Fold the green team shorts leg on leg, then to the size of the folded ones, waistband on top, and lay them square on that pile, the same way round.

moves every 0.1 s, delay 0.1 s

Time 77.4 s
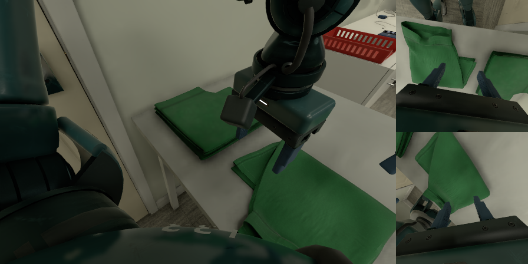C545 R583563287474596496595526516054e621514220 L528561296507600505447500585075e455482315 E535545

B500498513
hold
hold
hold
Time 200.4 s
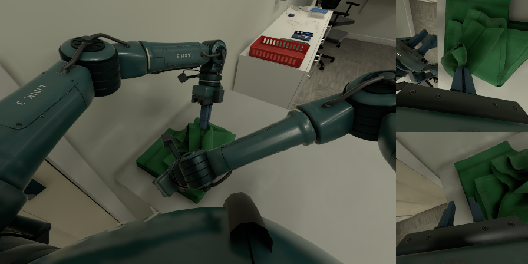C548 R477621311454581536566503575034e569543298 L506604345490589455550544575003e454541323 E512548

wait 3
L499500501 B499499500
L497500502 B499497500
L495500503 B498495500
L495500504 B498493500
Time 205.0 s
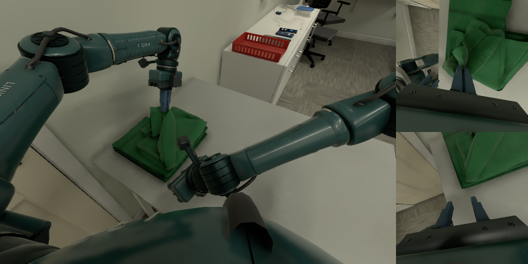C548 R488619306455582536566503575043e579540296 L471602362487590459551541576003e438539323 E512548

R523495497500501500505 L485499499503501501500
R523495498500501499500 L484500499504502503500
R524495499501502499504 L484502499506502505500
R524494501501502499500 L484502499507503505500
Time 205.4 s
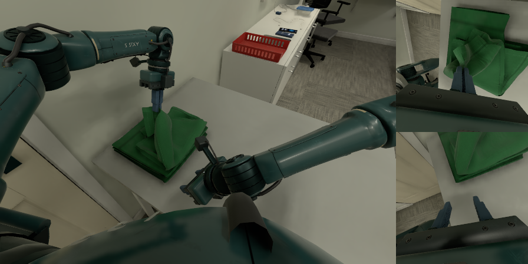C548 R498616305455582536566503575052e589538293 L464601362484592464551539577003e431537322 E512548

R524493502500502499505 L485502498506503505500
R523494503500502499500 L485504498506502505500
R522494504501502499503 L486505498506502505500
R520494505 L487504498505503504500
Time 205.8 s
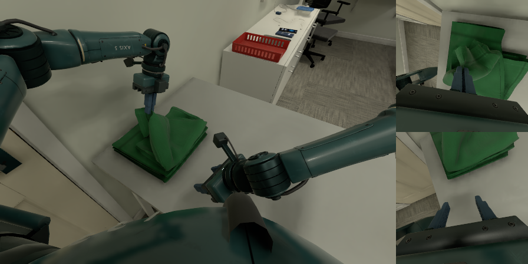C548 R508614305458582538569502573061e598534288 L458603361476594474551535578003e424535320 E512548

R518495505500501500500 L488504497504503503500
R516496505500502500500 L490504497504502503500
R514496504 L492504498504501503500
R508498502e503492496 L496502499
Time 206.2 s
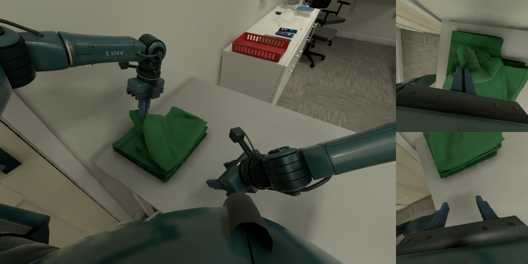C548 R516611307459582540571501571064e605531283 L453604360470594482553532579003e419534318 E512548

R502499501500500499503e500495500 L498501500
Re499499501
hold
hold
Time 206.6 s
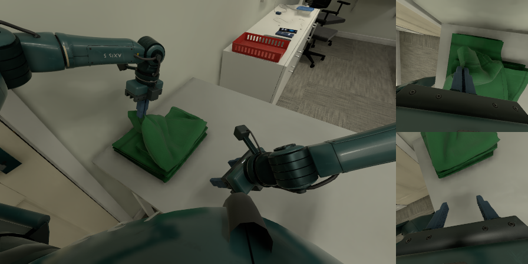C548 R518611308460582540571500571067e606529282 L451605360469594484553531579003e418534318 E512548

hold
hold
hold
L501496498501500501500
L501493495502501501500
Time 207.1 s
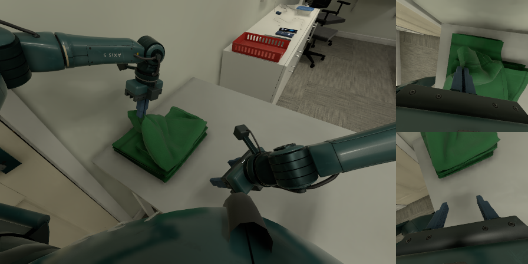C548 R518610308460582540571500571067e606528282 L451605360469594484552531579003e418534318 E512548

L502490493503501501500
L503489492503501501500
L504488491503501501500
L504488490504500501500
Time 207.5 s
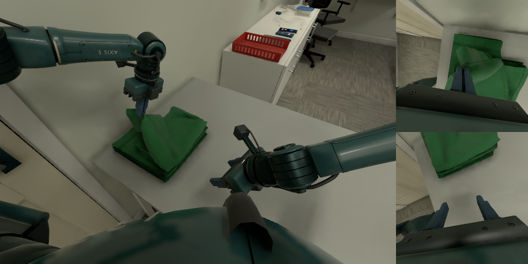C548 R518610308460582540571500571067e606528282 L453600357467594489553528580003e416531316 E512548

L504488489504500501500
L505487489503501502500e497489497
L506488489503501502500e499490498
L507489489504501501500e499491498
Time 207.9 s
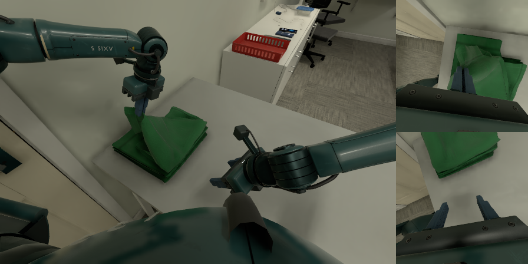C548 R518611308460582540571500571067e606529282 L455595352465594494554525581003e413528315 E512548

L506490490503501501500
L506491491503500501500
L506493491502500501500
L505494493502501501500
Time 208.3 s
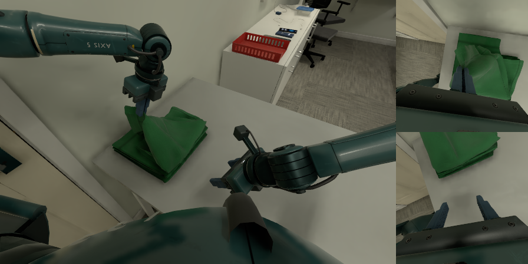C548 R518611308460582540571500571067e606529282 L458591348464593500554521582003e413524314 E512548

L503496496
hold
hold
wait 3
L500500501503500502500
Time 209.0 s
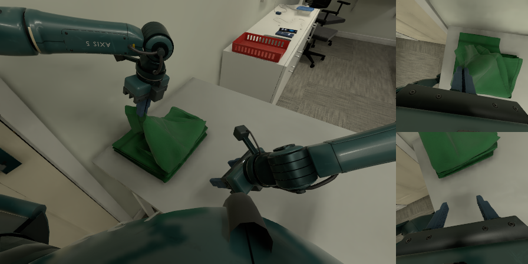C548 R518611308460582540571500571067e606529282 L459590346463593501554521581003e413523314 E512548

L500501502506501504500
L501501503508501506500
L501501504510501508500
L500501505511501509500
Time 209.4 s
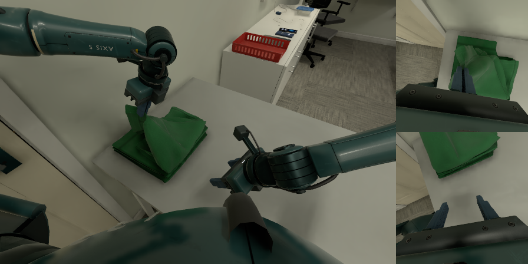C548 R518611308460582540571500571067e606529282 L459590347458590508554518582003e415523315 E512548

L500501504511502509500
L500500504511502509500
L500500504512502509500
L501500505511501508500
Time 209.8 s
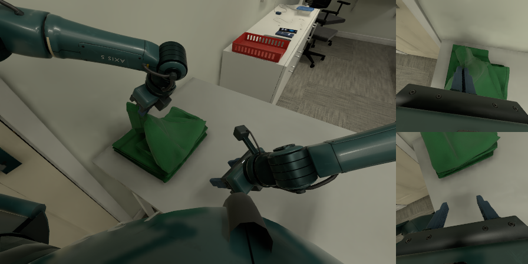C548 R518611308460582540571500571067e606529282 L459591349447581524554511583003e420522317 E512548

L501500504510501508500
L501500503509501507500
L500500502507501506500
L500500501504501503500
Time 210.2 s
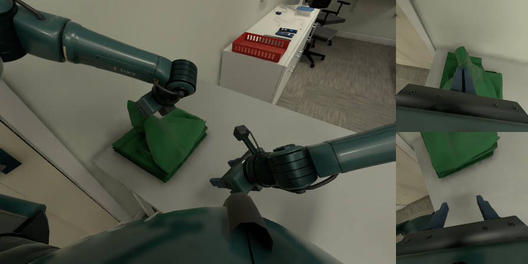C548 R518611308460582540571500571067e606529282 L459591351439570536555505584003e426522318 E512548

hold
hold
hold
hold
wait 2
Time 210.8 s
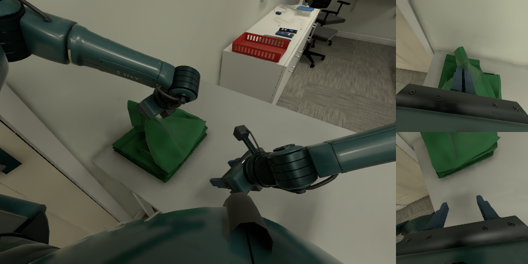C548 R518611308460582540571500571067e606529282 L459591351437567539555503583003e427522319 E512548

hold
L500500501
L501501504501500500500
L503503508502500499500
L504505510502500499500
L504506511502500499500
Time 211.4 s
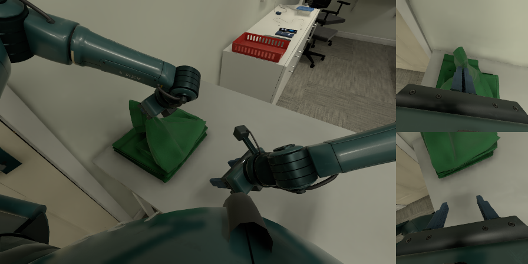C548 R518611308460582540571500571067e606529282 L460592353438567540555501583003e428522319 E512548

L503507512503500498500
L503507512503500498500
L503508510503500498500
L502508508502500498500
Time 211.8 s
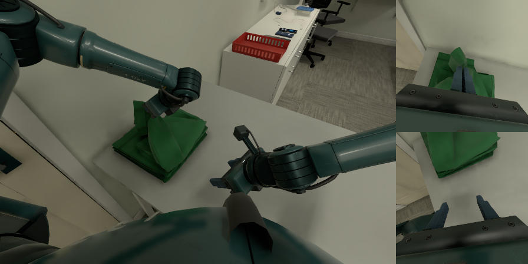C548 R518611308460582540571500571067e606529282 L461595358439567542555498584003e430524320 E512548

L500509505499500495500
L497510503495501493500
R500500500 L493511503493501492500
L491511503492500492500
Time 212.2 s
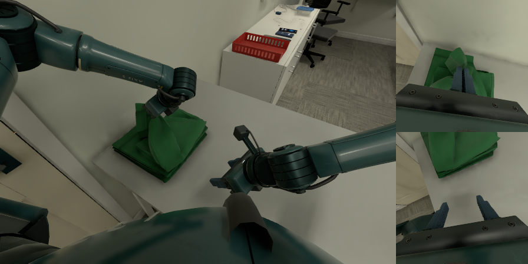C548 R518611308460582540571500571067e606529282 L461599360445573540555496583003e427526320 E512548

L489510503493500493500
L488508502494500493500
L489507502494500494500
L491506502495500495500
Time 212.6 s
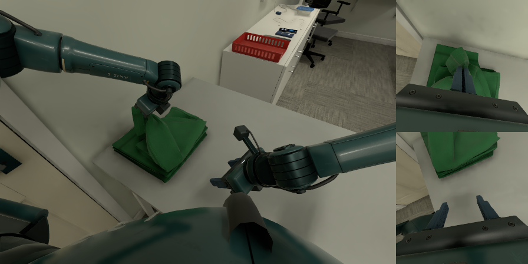C548 R518611308460582540571500571067e606529282 L456603361453582532555499584003e419528318 E512548

L495504501
hold
hold
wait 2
L498498496498500500500
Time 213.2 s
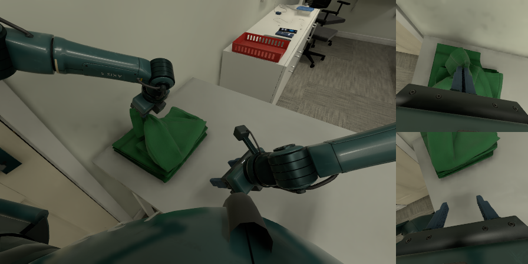C548 R518611308460582540571500571067e606529282 L454605362456585529555500584003e416529316 E512548

L497496491496500500500
L496495488495500500500
L494495487495500500500
L493496487494500500500
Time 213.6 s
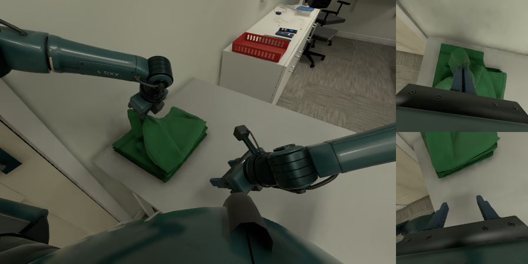C548 R518611308460582540571500571067e606529282 L453604359456586526555503584003e414528315 E512548

L492497486493500501500
L492498486493500501500
L492500486493499500500
L490502486492499499500
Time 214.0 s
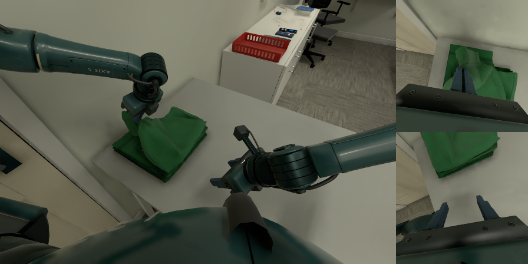C548 R518611308460582540571500571067e606529282 L450602353455588517555512583003e411528314 E512548

L489504488493499499500e492499495
L489507489493499500500
L489509490493499500500
L488510491494499499500
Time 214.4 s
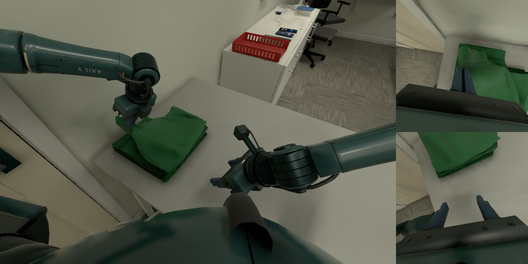C548 R518611308460582540571500571067e606529282 L446603348456590508554519582003e407527312 E512548

L489511492495499499500
L490510493496500500500
L492509495496500500500
L495505497
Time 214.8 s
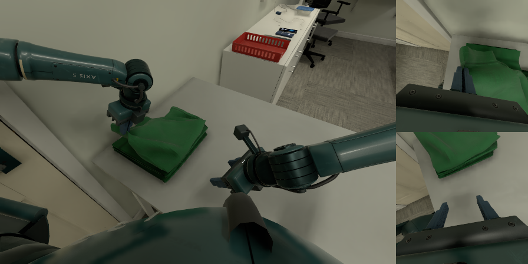C548 R518610308460582540571500571067e606528282 L441608344457590499554526580003e404530310 E512548

hold
hold
hold
hold
L500503502501500500500
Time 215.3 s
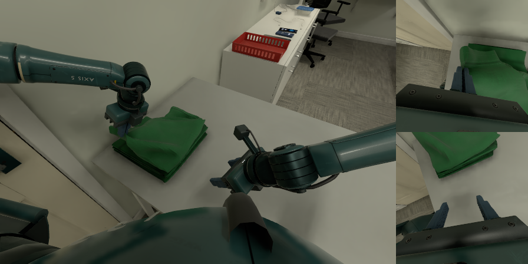C548 R518610308460582540571500571067e606528282 L439609343457590497553528580003e403530310 E512548

L500506504502500499500
L499508505503500499500
L499510506504500499500
L500511507505500499500
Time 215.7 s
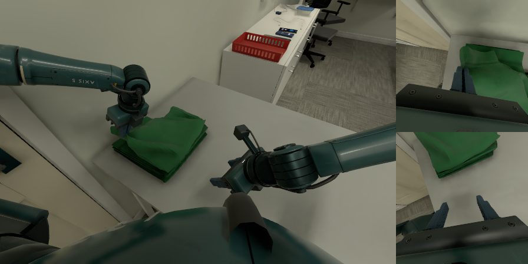C548 R518610308460582540571500571067e606528282 L439612345458591501554524581003e403531310 E512548

L500511507505500498500
L500512508504500497500
L500512508503500497500
L500512508503500496500
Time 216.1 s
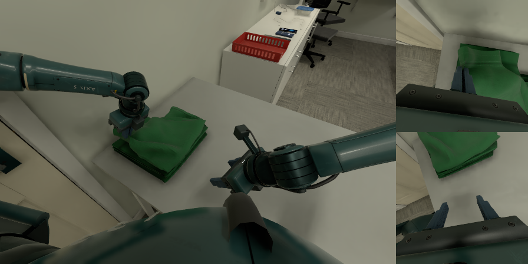C548 R518610308460582540571500571067e606528282 L439617348461592506554517582003e403534310 E512548

L501512508503500496500
L501511507502499496500
L502510507501499496500
L501509506501500496500
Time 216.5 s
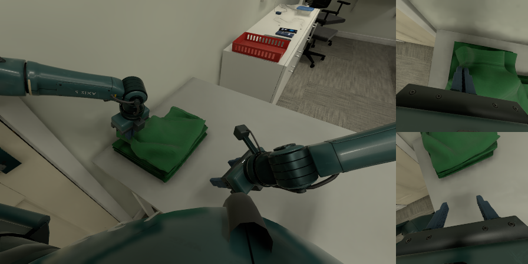C548 R518610308460582540571500571067e606528282 L439622351466594509554512583003e403536310 E512548

L501508504501500497500
L500504503501500498500
hold
hold
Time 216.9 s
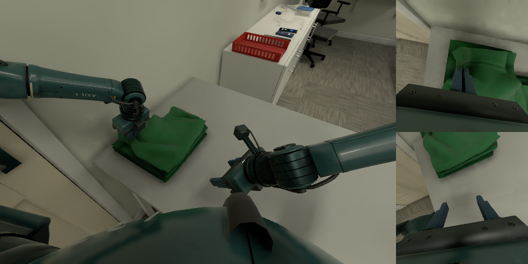C548 R518610308460582540571500571067e606528282 L440625353470595510555509583003e402538309 E512548

hold
L499496497499500501500
L499491494498500502500
L498489492497500502500
L497490491497500502500
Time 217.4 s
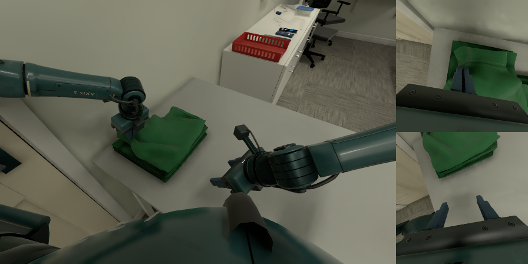C548 R518610308460582540571500571067e606528282 L439622351468594508555511583003e402537309 E512548

L497491490496500502500
L496493490496500503500
L496496489495500503500
L495500488495500502500e499498499
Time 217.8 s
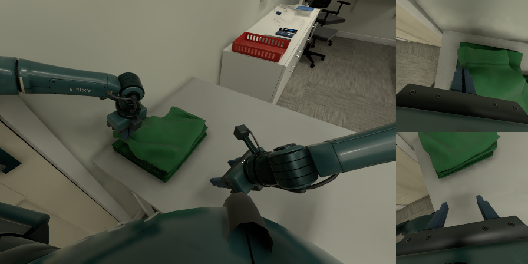C548 R518610308460582540571500571067e606528282 L438619347465594503554518582003e401535308 E512548

L494503488495499501500e499497499
L494505489495499501500e497500498
L496506494496499500500e498504499
L497508498e501504501
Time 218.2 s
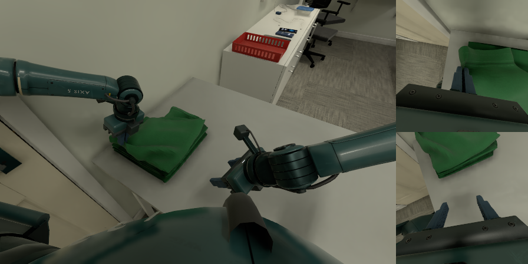C548 R518611308460582540571500571067e606529282 L436620343463593497554524581003e400535308 E512548

L498509500499500499500
L499510501
L500510503500500499500
L500509503
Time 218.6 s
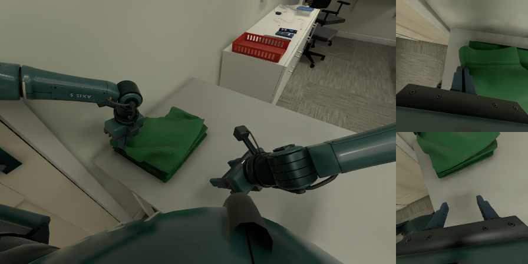C548 R518611308460582540571500571067e606529282 L435625343464593495553525581003e400537308 E512548

L500505502
hold
hold
L500501500501500499512
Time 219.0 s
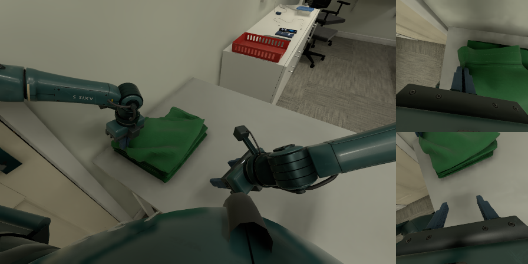C548 R518611308460582540571500571067e606529282 L435626343465594495554525581003e401538309 E512548

L500501499502500498523
L499500498503500498500
L499499498504500497518
L499497498
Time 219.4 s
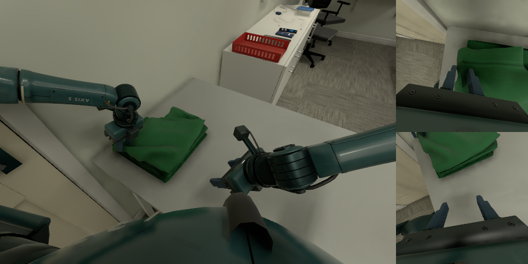C548 R518611308460582540571500571067e606529282 L435627343467594497554521581026e399538307 E512548

L499493498502500499505
L499489500
L500486501
L502485503499500499500
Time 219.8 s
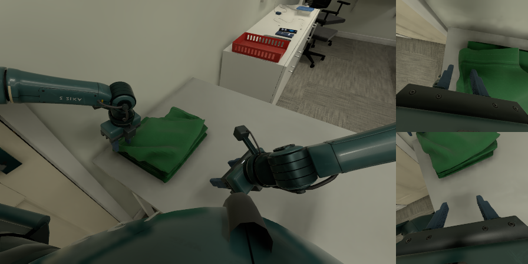C548 R518611308460582540571500571067e606529282 L434623342469595501555517582040e396537305 E512548

L504485506499500499503
L505485509499499499500
L506484511498499499500
L508485515498500499500
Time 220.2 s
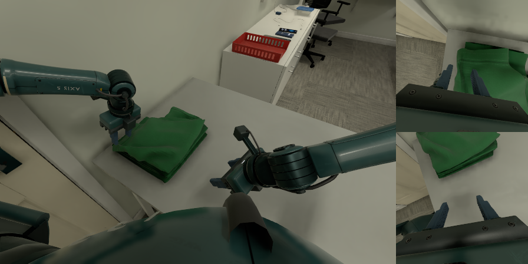C548 R518611308460582540571500571067e606529282 L436616345471596499554518582043e396535305 E512548

L509487519498500499504
L512489523497500499500
L514490528497499498500
L515492531497499498500
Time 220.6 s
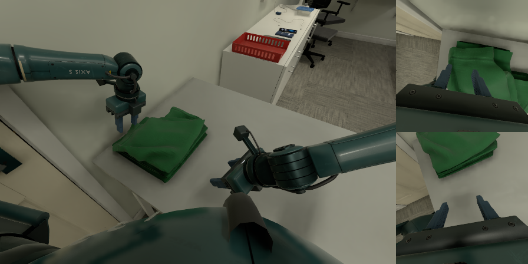C548 R518611308460582540571500571067e606529282 L440611354472596495554520582047e402533309 E512548

L516494533497500498500e532499518
L516496532497500498500
L514498530498499499503
L512500526498499499500
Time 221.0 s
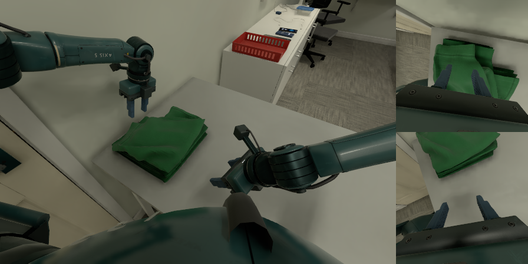C548 R518610308460582540571500571067e606528282 L446608367475596490554522581047e415533316 E512548

L512501525498500499500
L511501523498500499500
L509502520
L507503516499499499500
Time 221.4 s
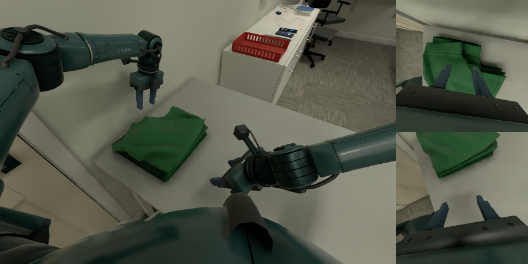C548 R518610308460582540571500571067e606528282 L452608378477596486554525581050e429537321 E512548

L506502514
L504501509
L501500503500500500500
L499500500
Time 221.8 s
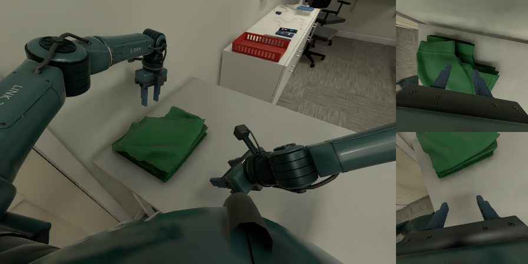C548 R518610308460582540571500571067e606528282 L454609383477596485553525581050e440541323 E512548

hold
L501501500500500500497
L504501501501498499497
L508502502501496498500
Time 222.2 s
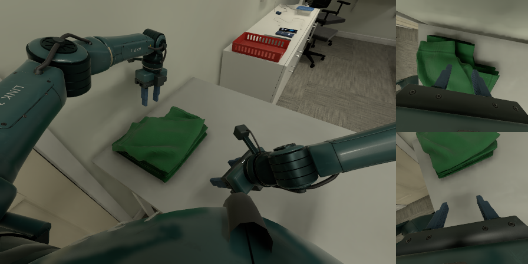C548 R518610308460582540571500571067e606528282 L454609383478596484553526581047e440541323 E512548

L511503503501494498500
L513505504502492497497
L513507504502491496500
L513508504502491496497
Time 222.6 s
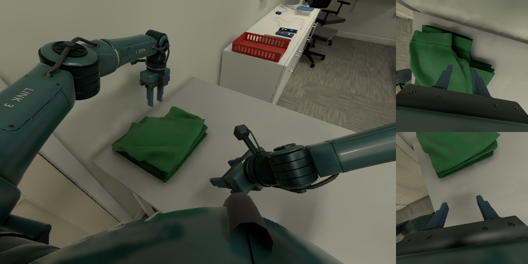C548 R518610308460582540571500571067e606528282 L459611384483597485545521587044e444543323 E512548

L512509503503491497500
L511511503503491497500
L508512503502491496500
L507513503502492496497
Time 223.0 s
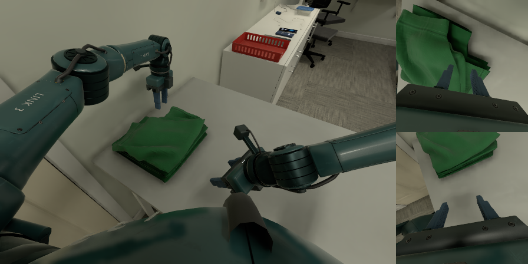C548 R518610308460582540571500571067e606528282 L464615386490599486534516593041e447546323 E512548

L506513502502494497500
L505514501502495498500
L503513502502495498500
L502512501502496498500
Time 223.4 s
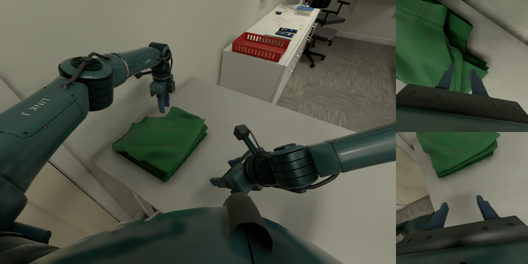C548 R518610308460582540571500571067e606528282 L466620386495599488526512596038e448549323 E512548

hold
hold
hold
L500500500
hold
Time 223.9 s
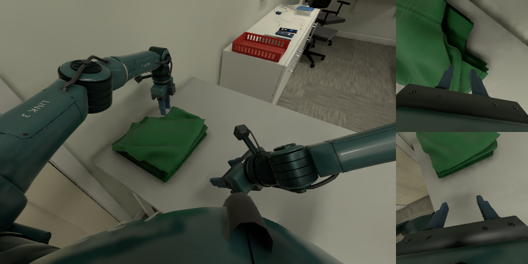C548 R518610308460582540571500571067e606528282 L467624387497599490523510597038e447551322 E512548

L499503501500499500500
L499505501
L501506500
L500506500
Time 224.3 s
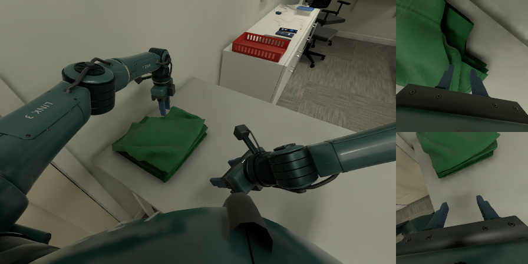C548 R518610308460582540571500571067e606528282 L466625387498599490522510597038e448552322 E512548

L500506500
L500506500
L500505499
L499505498
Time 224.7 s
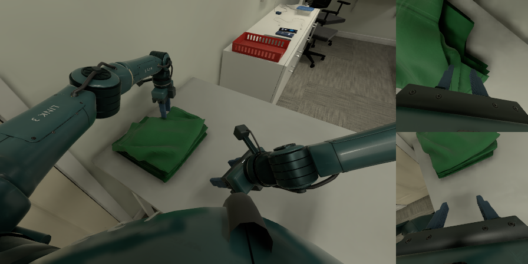C548 R518610308460582540571500571067e606528282 L466627387498599490522510597038e451554322 E512548

L499505497
L500505497
L500505498
L500506498
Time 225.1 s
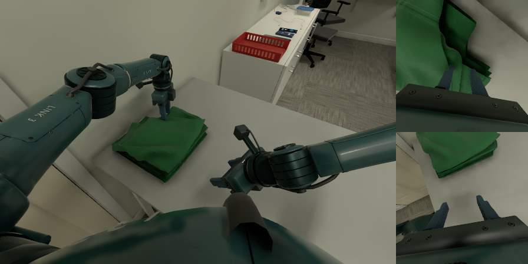C548 R518610308460582540571500571067e606528282 L466630386497599490522510597038e448554322 E512548

L499506498
L499506499500500500497
L500506500
L501506500
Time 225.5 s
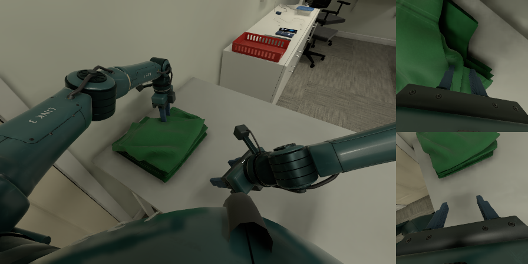C548 R518610308460582540571500571067e606528282 L466632385497599490522510597035e448555322 E512548

L500500500
hold
hold
hold
